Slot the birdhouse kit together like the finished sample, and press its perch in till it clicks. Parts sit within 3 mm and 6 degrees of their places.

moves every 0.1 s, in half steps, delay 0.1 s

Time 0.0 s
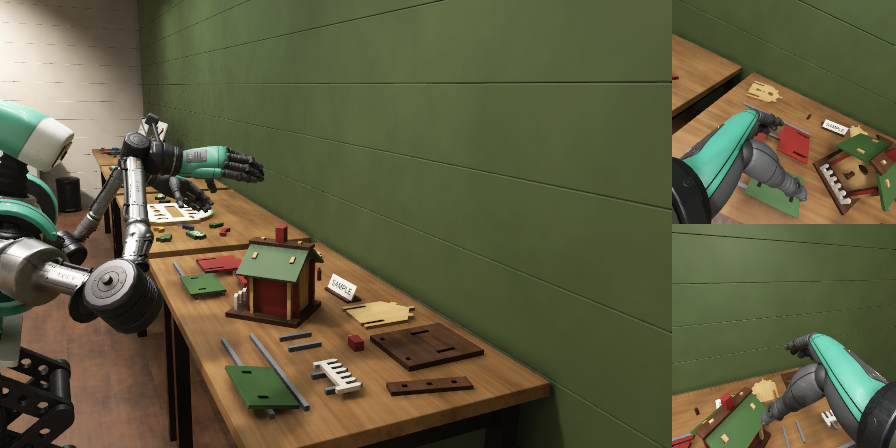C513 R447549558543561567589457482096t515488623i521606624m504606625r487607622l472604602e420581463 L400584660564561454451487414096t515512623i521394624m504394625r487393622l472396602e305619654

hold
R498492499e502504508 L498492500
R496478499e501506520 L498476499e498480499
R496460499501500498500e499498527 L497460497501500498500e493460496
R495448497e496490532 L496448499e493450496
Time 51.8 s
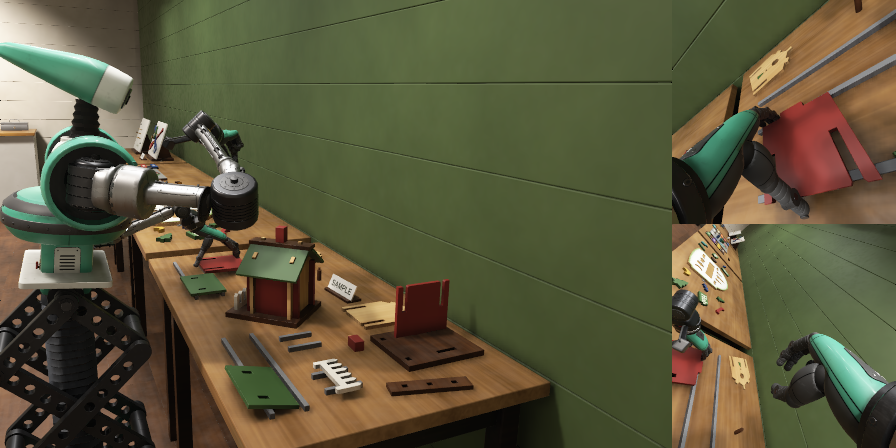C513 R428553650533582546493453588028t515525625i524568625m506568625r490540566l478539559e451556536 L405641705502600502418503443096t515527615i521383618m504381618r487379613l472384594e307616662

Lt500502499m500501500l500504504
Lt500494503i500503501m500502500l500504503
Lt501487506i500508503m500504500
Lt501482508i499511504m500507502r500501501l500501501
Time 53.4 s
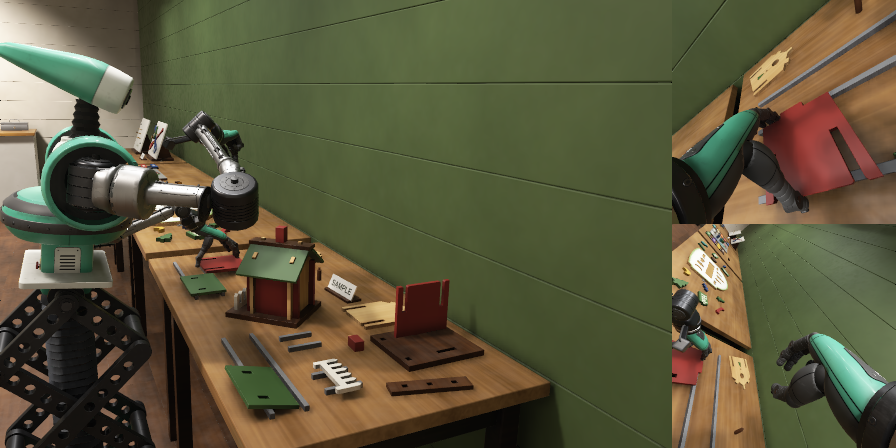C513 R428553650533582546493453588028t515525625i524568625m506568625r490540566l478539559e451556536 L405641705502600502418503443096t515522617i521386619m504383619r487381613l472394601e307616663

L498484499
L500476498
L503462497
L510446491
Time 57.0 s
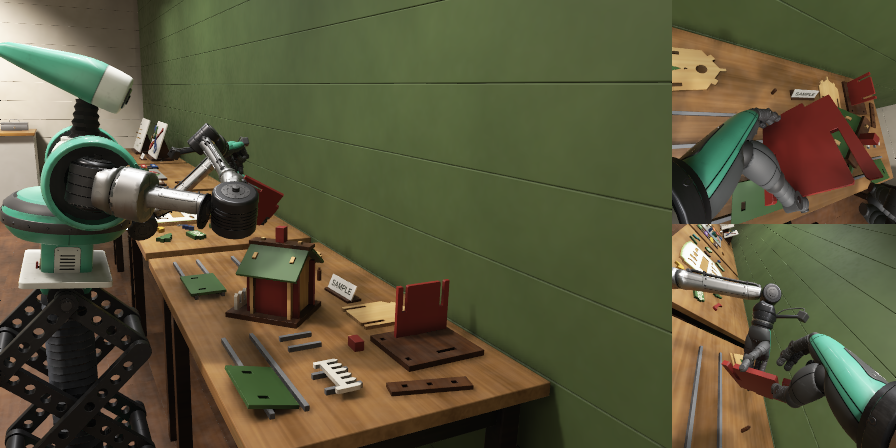C513 R431562654532583546498452588028t515525625i524568625m506568625r490540566l478539559e450562537 L437587668509548413426445462096t515522617i521386619m504384620r488381614l472394601e349603687

R515536519
R510530516
R506516509 Li500514504r500506503
Rr500500501
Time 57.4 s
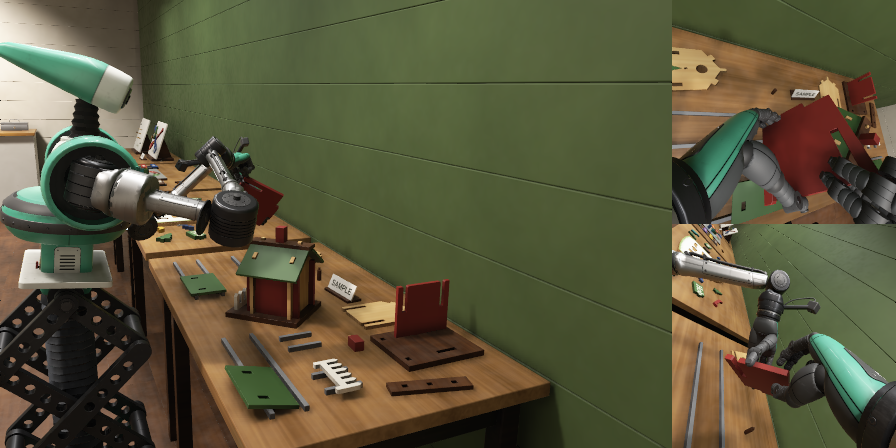C513 R434569658532583546498452588028t515525625i524568625m506568625r490540565l478539559e450566538 L437587668509548413426445462096t513522617i521386619m504384620r487381614l472394601e349603687

R498504500
Rr500500502 Lt502491504m501510503r500507503
Rt500504500i500498500m500497500 Lt503491504
Rt500506500i500496500m500495500r500500501 Lt504490504i499513505
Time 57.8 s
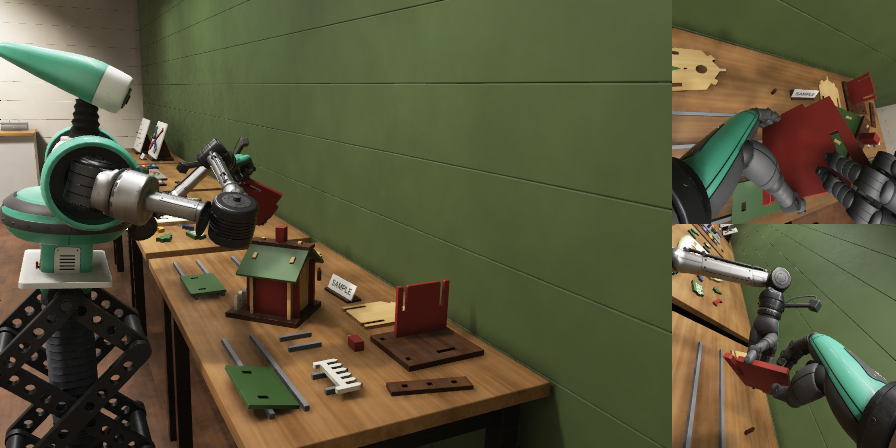C513 R434570658532583546498452588028t515525625i524568625m506568625r490540565l478539559e449567538 L437587668509548413425445463096t511522617i521387619m504384620r487381614l472394601e348603687

Rt500506500i500496500m500495500
Rt500505500i500496500m500495500 Lt505489504i499512504m501509502
Rt500505500i500496500m500495500
Rt500505500i500496500m500495500 Lt506489504m500509502r500507503
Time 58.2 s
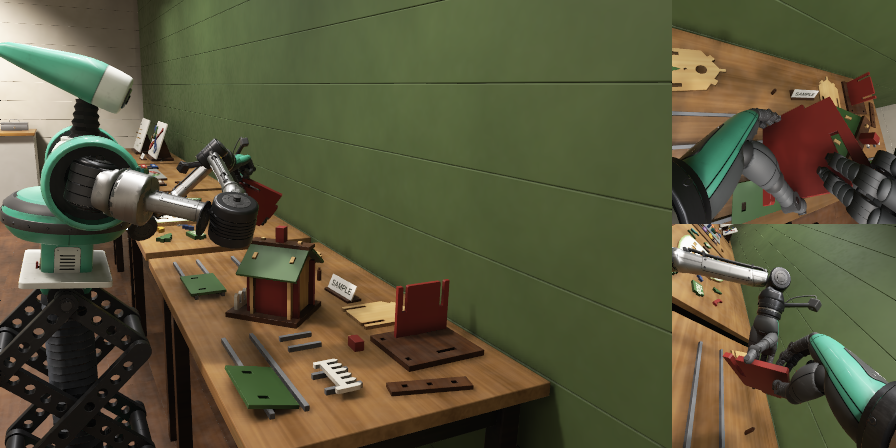C513 R434570658532583546498452588017t515532625i524564625m506563625r490540565l478539559e450567538 L437587668509548412425445463096t511523617i521387620m504384621r487382614l472394601e348603687

Rt500505500i500495500m500495500
Rt500505500i500495500m500495500
Rt500502499i500495500m500500499
Rt500505498i499499499m500497498
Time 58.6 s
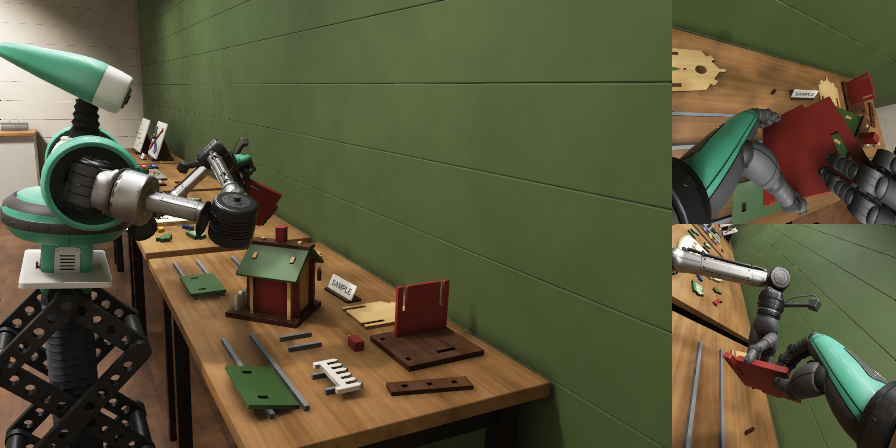C513 R434570658532583546498452588007t515536625i524559626m506558626r490540565l478539559e449567538 L437587668509548412425445463096t512523617i521387620m503384621r487382614l472394601e348603687

Rt501512496i499496498m500494497r500500499l501500499 Lt506489504r500507503
Rt502519493i498493497m499490496r500500497l501500497
Rt502521492i498491497m499490496
Rt502521492r500500497
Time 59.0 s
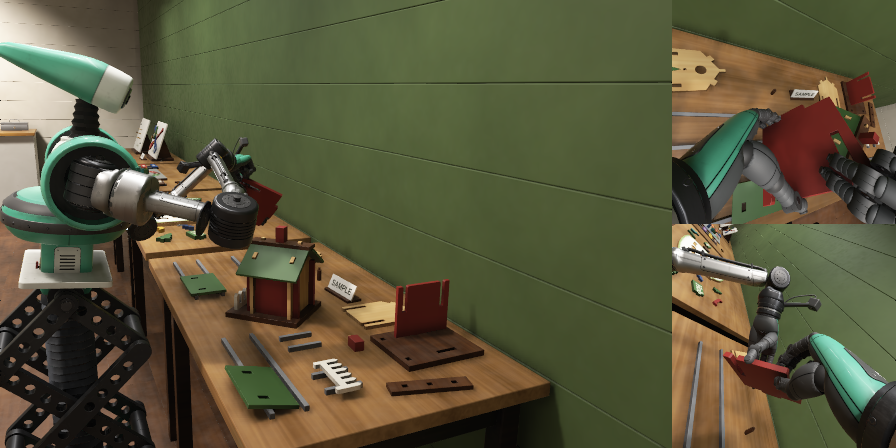C513 R434570658532583546498452588005t515537624i523558625m506557625r490540563l479539557e449567538 L437587668509548412425445463096t513523617i521387620m503384621r487382614l472394601e348603687

Rr500500497l501501498
Rl501501498
Rr500500497l500500498
Rl500500498 Lt506492503i499510503m501507501r500505503
Rr500501497l500500498 Lt500497501i500503501m500502500r500502501
Lt500501500i500499500m500499500r500499499
Rl500501498 Lt499502499i500499499m500499499r500499499l500498499
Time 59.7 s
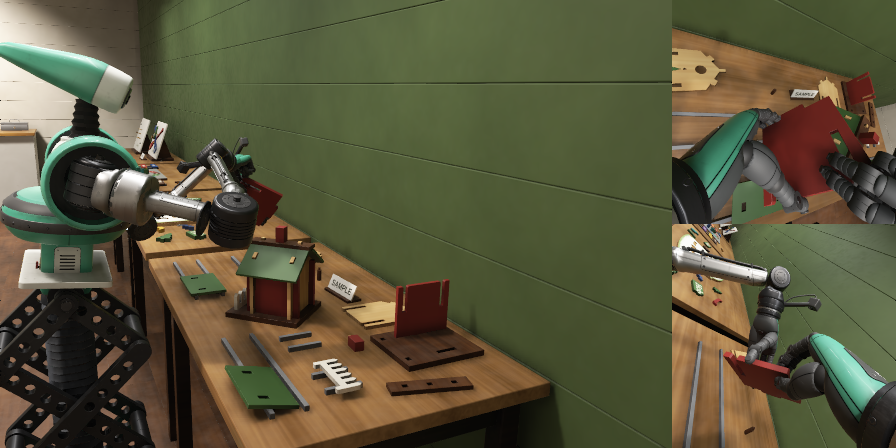C513 R435571658532583546498452588005t514538624i523558625m506557625r490541558l479540553e449567538 L437587668509548412425445463096t513523617i521386619m503383620r486381615l472394601e348603687

Lt501503499i500499499m500499499r500499498l500497498
Rt503518493i499493497m500492496r499501499 Lt501503498i500498498m500498498r500498498l500497498
Rt502515495i500495498m500493497l500501499 Lt502505496i501494495m500494495r500494496l500495496
Rt502514495i500494498 Lt501508493i501491493m501492493r501492494l500490491
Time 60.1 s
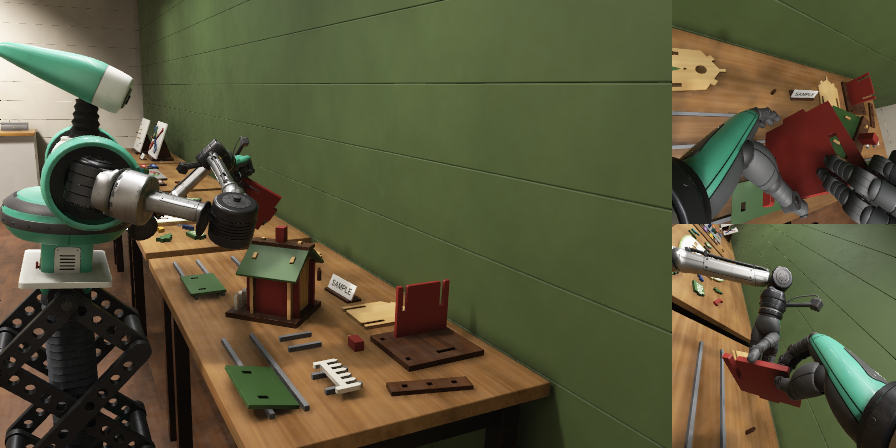C513 R434571658532583546498452588005t515538624i523558625m506558625r490542557l478541551e449567539 L437587668509547412425445463096t513527615i520384618m503381618r486379612l472391599e349603687

Rr500501499 Lt500506493r501495496
Lt501503497m501497497r501499499l499493494
Lt501499500l499496496
Lt501498502l499496496
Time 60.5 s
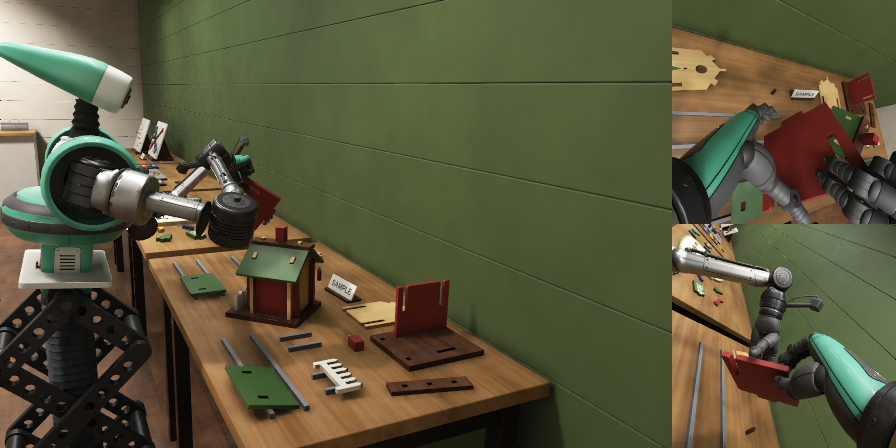C513 R434571658532583546498452588005t516538624i524559625m507558626r490543556l478542551e449567539 L437587668509548412426445463096t514534609i521375611m504374612r487373608l472383592e349603687

Ll499496496
hold
L499498502
L498490517
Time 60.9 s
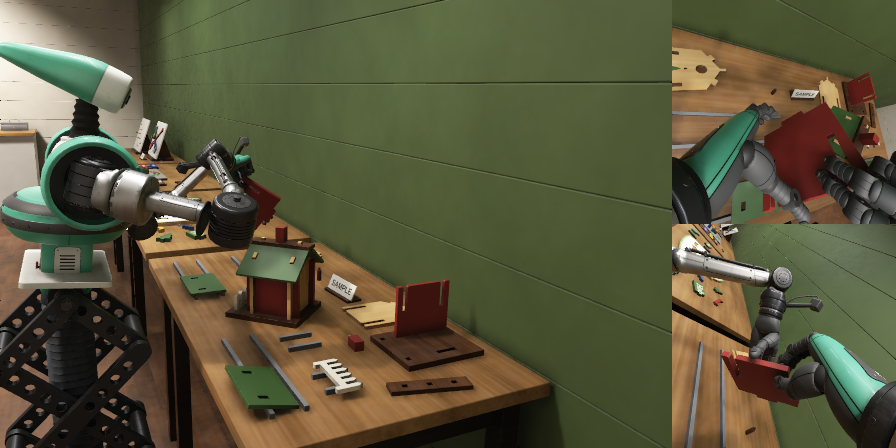C513 R434571658532583546498452588005t516538624i524559625m507558626r490543556l478542551e449567539 L437587668509548412426445462096t515532611i521375611m504374612r488374609l471379588e349603687

L497480536e494476526
L496470557e492462541
R500494500 L498464571503500497500e500458539
R503474497502502500500 L502466565516502492500
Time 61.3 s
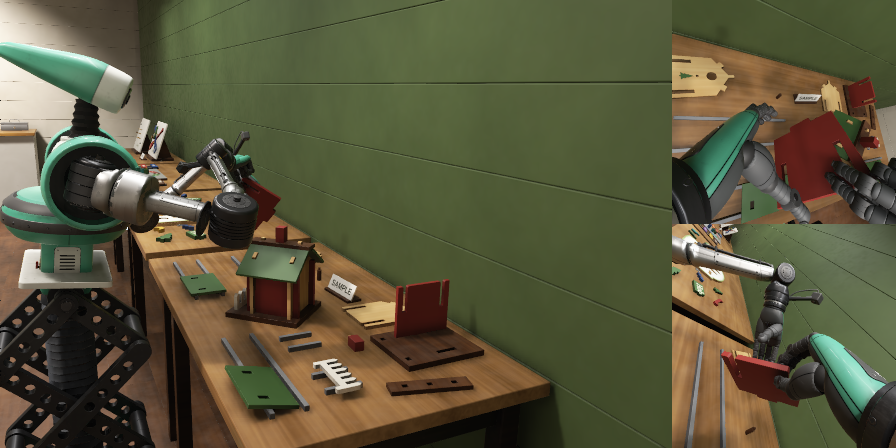C513 R434571658532583546498452588005t516538624i524559625m507558626r490543556l478542551e449567539 L437582677509548413425445462096t515532611i521375611m504374612r488374609l470378588e348598692

R508450492502506501500 L509472551529502486500
R521430476507514504500e506468490 L512480540533502485500
R536420464512522505500t501515494i498492497m499491495e505468478 L510482532535504485500
R548430455514528507500t501517494i498491497m499490495e502482467 L511486528535504485500
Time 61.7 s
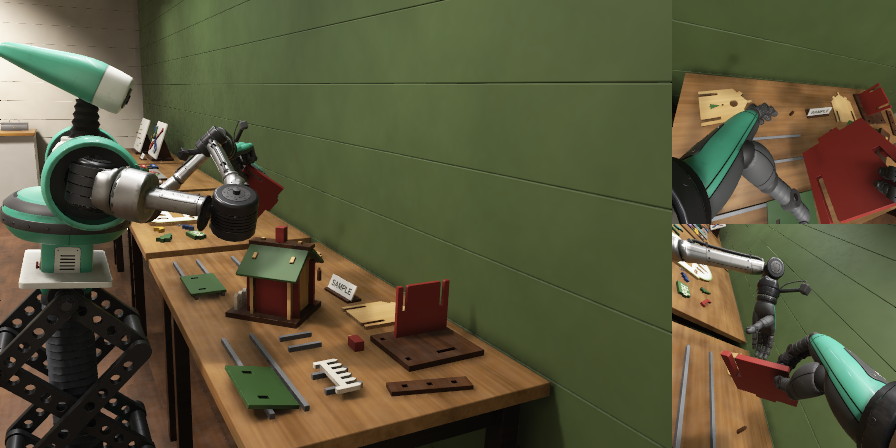C513 R438559655534582547506449586005t516538624i524559625m507558626r490543556l478542551e450563538 L439577689512564424420461454096t515532611i521375611m504374612r488374609l470378588e349591697

R553446449517532508500t501519493i498490497m499489495e499494463 L511486526535502483500
R557462448517534508500i498490496e496500462 L510488524533502483500
R557470448517534508500e494502462 L510490522533504485500
R557476448516534506500 L510490522535504485500
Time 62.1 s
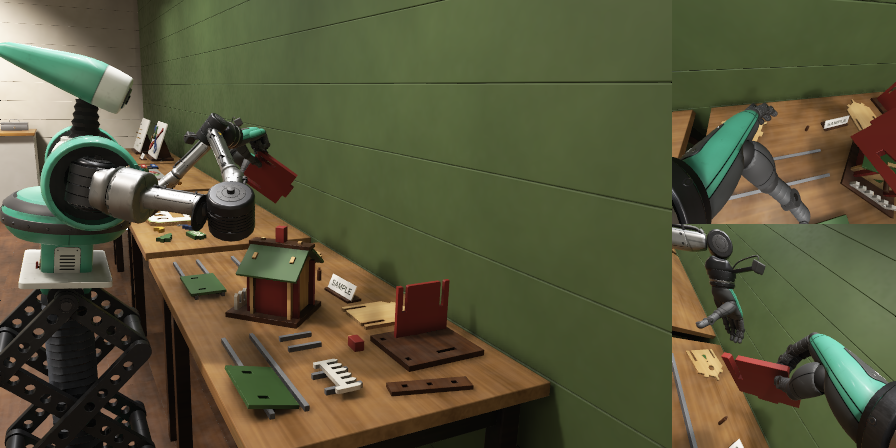C513 R450549645540578547529440575004t515538624i524558625m506557626r490543556l478542551e450560530 L442575696519579442415483449096t515532611i521375611m504374612r488374609l470378588e348589699

R555482449516532506500 L509490520533502485500
R555486451517532508500 L511492518533502483500
R555490449517534508500 L511492520533502483500
R557492448516534506500 L509492520535504485500
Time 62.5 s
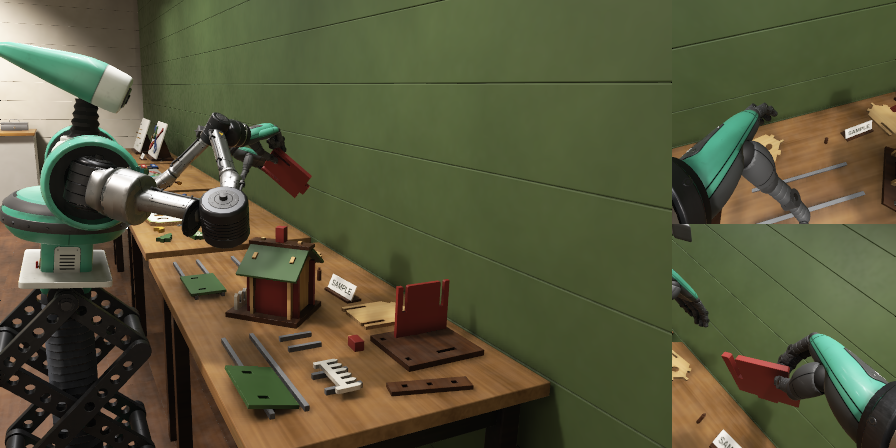C513 R462545634547575546549434557004t515538624i523558625m506557626r490543556l478542551e448562523 L444574701528589463414506450096t515532611i521375611m504374612r488374609l470378588e345587701

R557494448516534506500 L509492518535504485500
R557496448517534508500e494502475 L509494518533504485500
R557498448517534508500 L509494518533502483500
R559502450517532508500 L510494516533502483500
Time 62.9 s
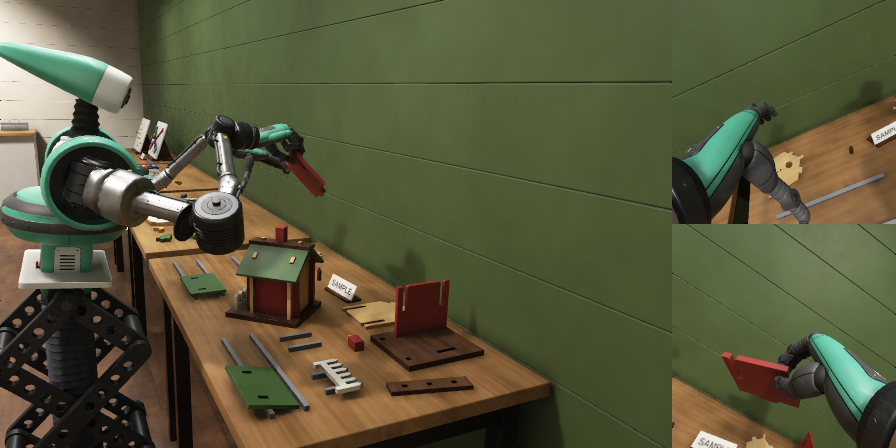C513 R475544622554573543565432534004t515538624i523558625m506557626r490543556l478542551e447563517 L447573706537592486414528457096t515532611i521375611m504374612r488374609l470378588e341588701

R559504450517532508500 L510494516533504485500
R557506448515534509500 L508496516533504485500
R558506446514534507500 L508496516531504486500
R559510448516534506500e495502487 L505498513524502488500
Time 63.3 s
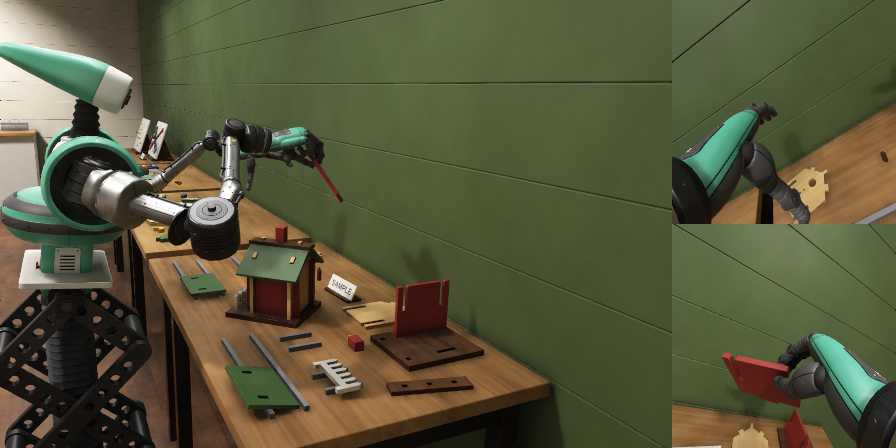C513 R488545611559572538575434509004t515538624i523558625m506557626r490543556l478542551e445565514 L449571711548588508418547469096t515532611i521375611m504374612r488374609l470378588e337589701

R559512448517534508500 L504498507516500492500
R558512446517534508500 L501498504509500496500
R560516445517534508500
R563518447517532508500 L500500500
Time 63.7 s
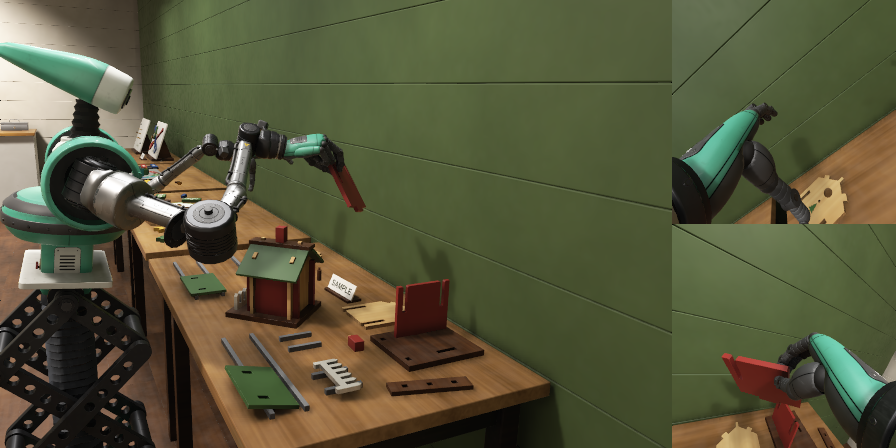C513 R502548599563571531577439482004t515538624i523558625m506557626r490543556l478542551e444566511 L450571713552584517420555475096t515532611i521375611m504374612r488374609l470378588e335590701

R561520447516532506500
R562524445516534506500e499504502
R564526444517534508500e501502504
R564530442517534508500
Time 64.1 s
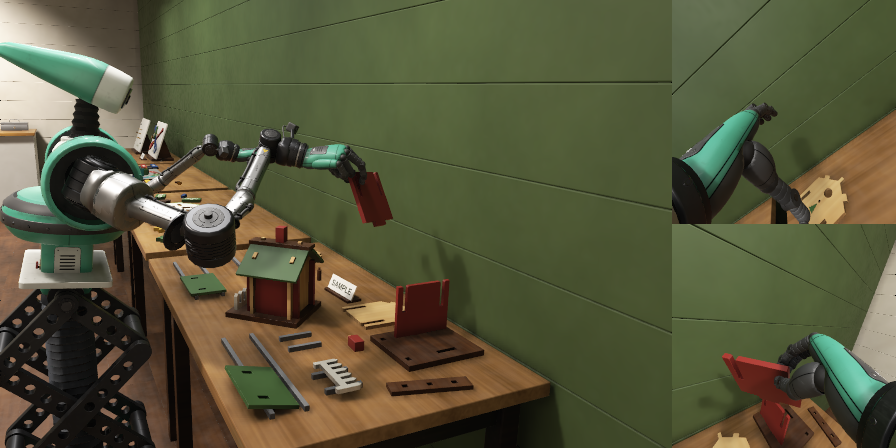C513 R516553587566571524573448456004t515538624i523558625m506557626r490543556l478542551e443568512 L450571713552584516420555475096t515532611i521375611m504374612r488374609l470378588e335590701

R564534442517534508500
R567538441517532508500
R569546441517532508500
R567552439516532506500e504506515
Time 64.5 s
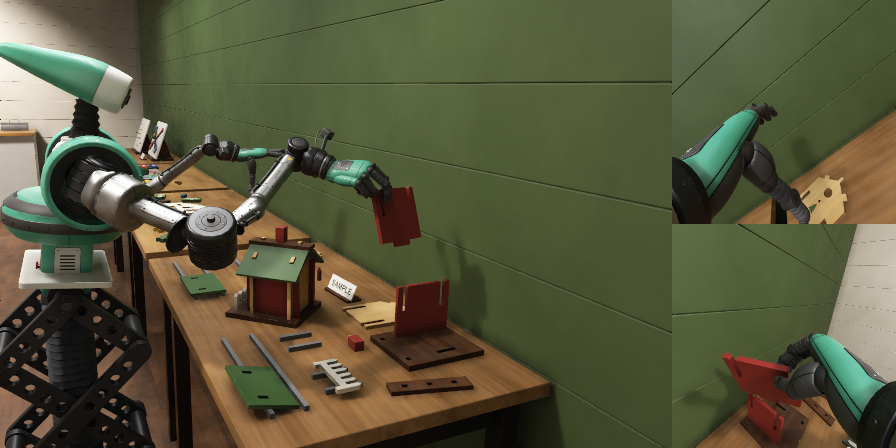C513 R531561574566573517563460433004t515538624i523558625m506557626r490543556l478542551e444570514 L450571713552584516420555475096t515532611i521375611m504374612r488374609l470378588e335590701

R566556442514530507500
R564564444512526505500
R559572448511522503500
R552580454509518502500
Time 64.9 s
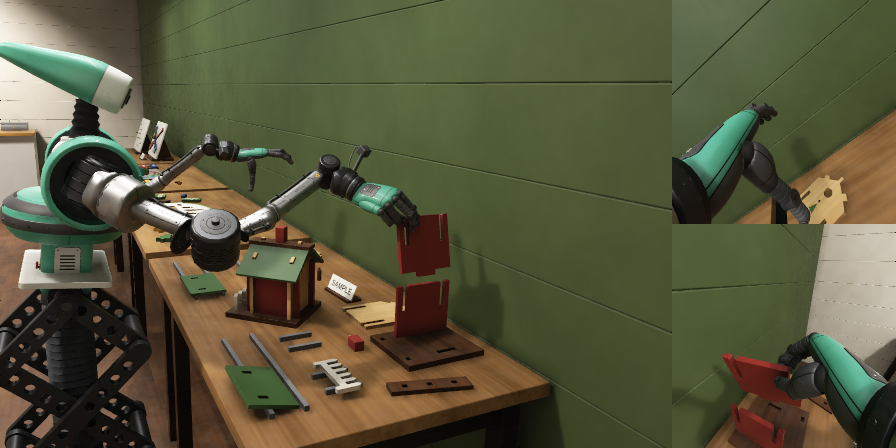C513 R545575562565575511549470418004t515538624i523558625m506557626r490543556l478542551e445572518 L450571713552584516420555475096t515532611i521375611m504374612r488374609l470378588e335590701

R545586459505512503500
R533592469e496516507
R523590478e492518502
R513574488e495518503
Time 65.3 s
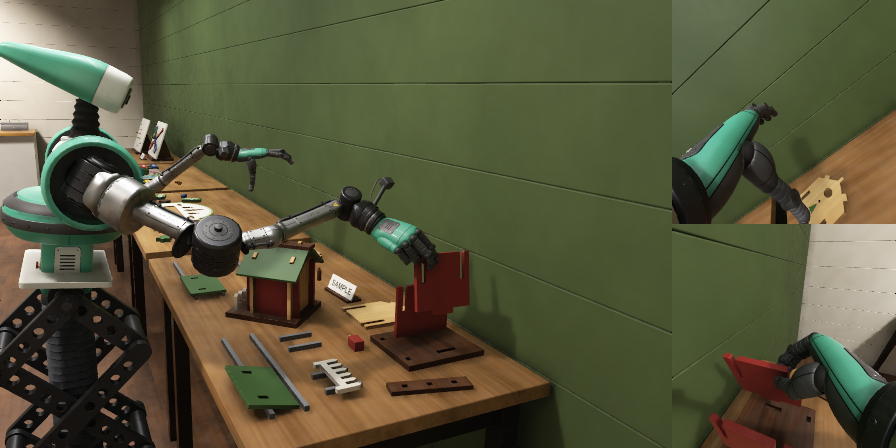C513 R554594554564576509543474413004t515538624i523558625m506557626r490543556l478542551e444576521 L450571713552584516420555475096t515532611i521375611m504374612r488374609l470378588e335590701

R505552497
R500524500
R498506500
hold
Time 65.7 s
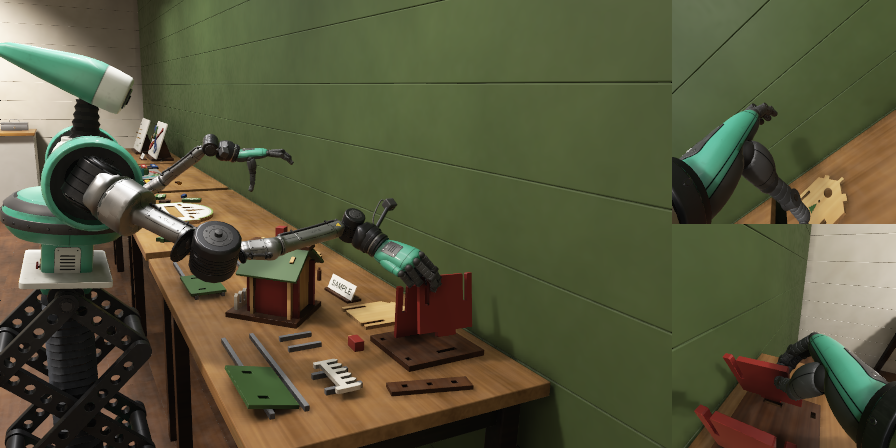C513 R556604552564576509543474414004t515538624i523558625m506557626r490543556l478542551e443579522 L450571713552584516420554475096t515532611i521375611m504374612r488374609l470378588e335590701

hold
hold
hold
hold
hold
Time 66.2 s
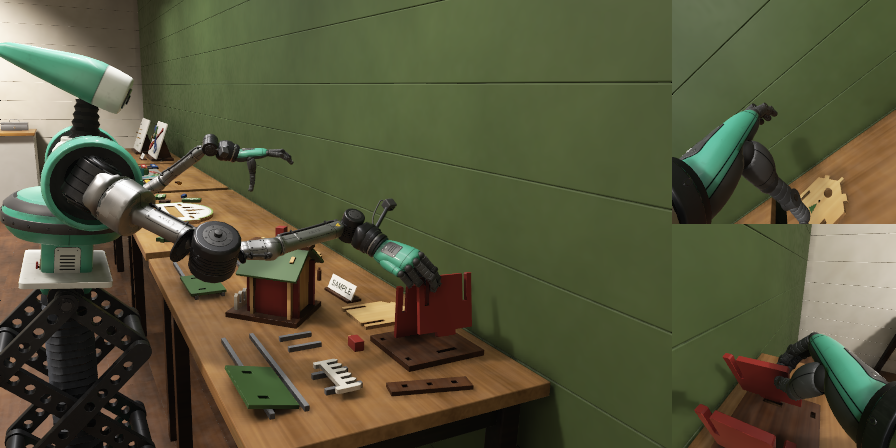C513 R556604553564576509543474414004t515538624i523558625m506557626r490543556l478542551e443579522 L450571713552584516420554475096t515532611i521375611m504374612r488374609l470378588e335590701

hold
R500496500
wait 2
R498498500
hold
R498500499500502498500
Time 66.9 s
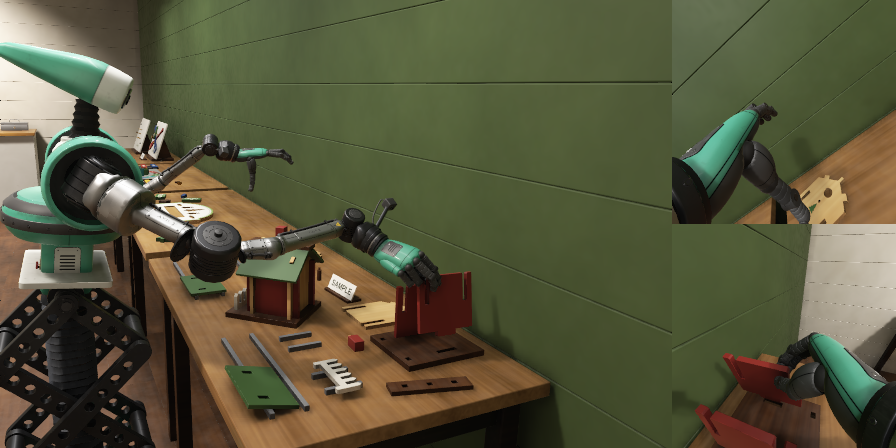C513 R556604553564576509543474414004t515538624i523558625m506557626r490543556l478542551e443579522 L450571713552584516420554475096t515532611i521375611m504374612r488374609l470378588e335590701

R495514497496502493500
R491530498493502489500
R493536498493502489500
R496530499494502493500
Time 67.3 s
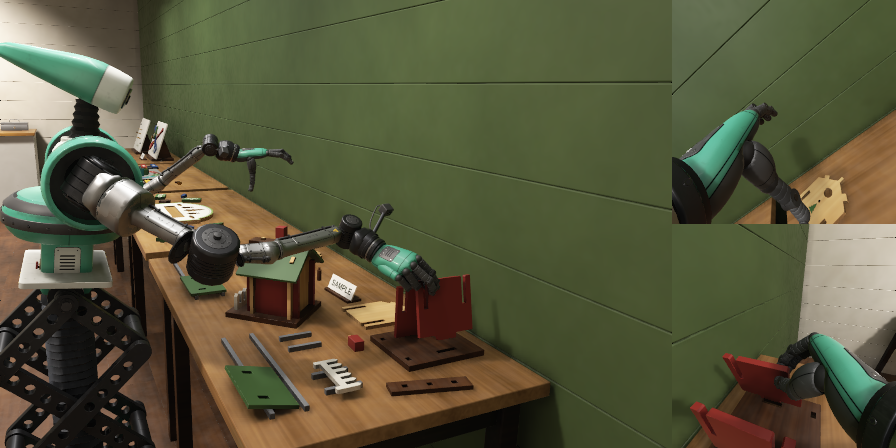C513 R555607552568573506541470414004t515538624i523558625m506557626r490543556l478542551e442581521 L450571713552584516420555475096t515532611i521375611m504374612r488374609l470378588e335590701

R498516499
hold
hold
hold
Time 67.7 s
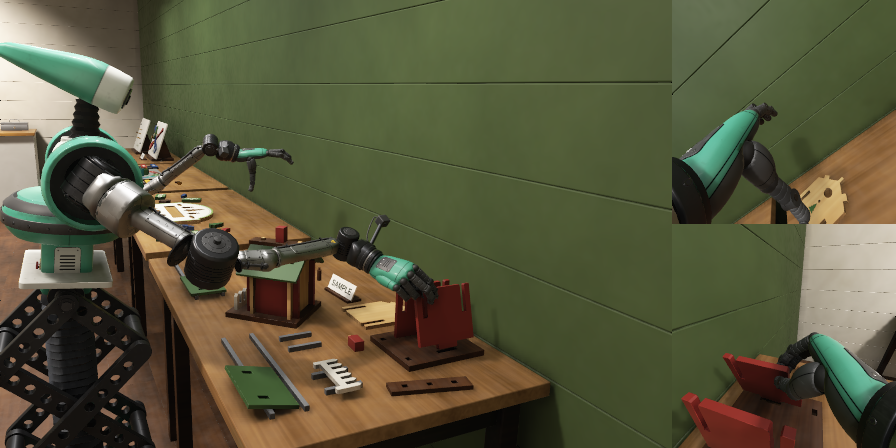C513 R554611552570572504539466414004t515538624i523558625m506557626r490543556l478542551e441583522 L450571713552584516420554475096t515532611i521375611m504374612r488374609l470378588e335590701

hold
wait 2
R500504498500498498500t501518493i499491497m499489494
R498508499
R498508499500498498500
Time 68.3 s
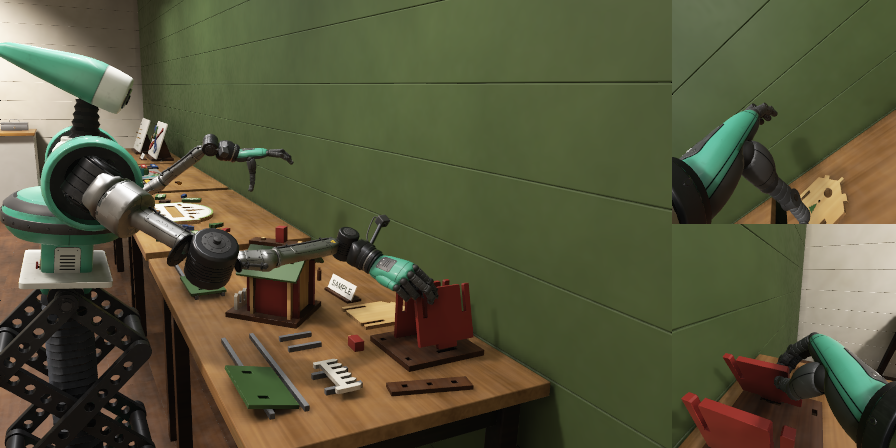C513 R554611552570571504539466415004t515538624i523558625m506557625r490543556l478542551e441583522 L450571713552584516420555475096t515532611i521375611m504374612r488374609l470378588e335590701

R500504500
R499502502
R497502503
R497502505
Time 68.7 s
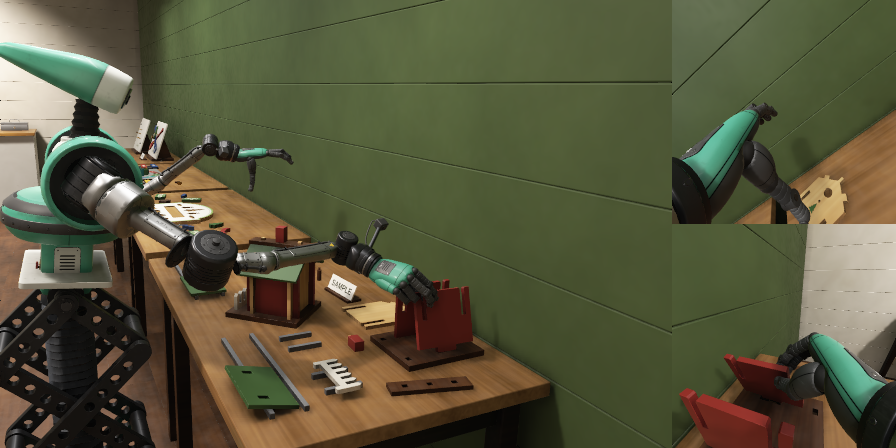C513 R554613552571571504540465415004t515538624i524558625m505557625r490543556l478542551e441584521 L450571713552584516420555475096t515532611i521375611m504374612r488374609l470378588e335590701

R497502505
R498502507
R497502505
R499502502t501519493i498492497m500490496
